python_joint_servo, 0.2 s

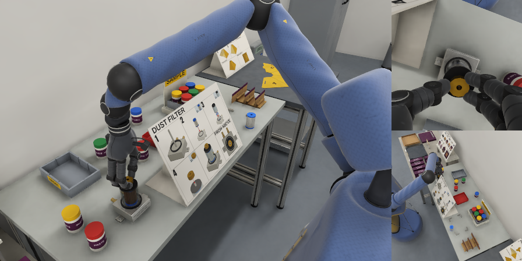R joints 130 6 -111 103 -65 36 72, 655 144 137, -1 0 -100, -42 91 1, 19, tips 0 -20 176, 15 21 177, -15 21 178. Torso joints 494. Base. Camera 46 486 774, 56 -60 -56, -72 -69 1
arm.servo_j([2.277, 0.110, -1.939, 1.789, -1.133, 0.625, 1.254])
arm.gripper.move(0.019)
arm.move_thumb(0.000, -0.020, 0.176)
arm.move_index(0.015, 0.021, 0.177)
arm.move_middle(-0.015, 0.021, 0.178)
torso.move(0.494)
base.move(0.000, 0.000, 0.000)

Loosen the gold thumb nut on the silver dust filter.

arm.servo_j([2.304, 0.099, -1.971, 1.793, -1.091, 0.645, 0.894])
arm.gripper.move(0.004)
arm.move_thumb(0.000, -0.005, 0.170)
arm.move_index(0.015, 0.010, 0.174)
arm.move_middle(-0.015, 0.007, 0.173)
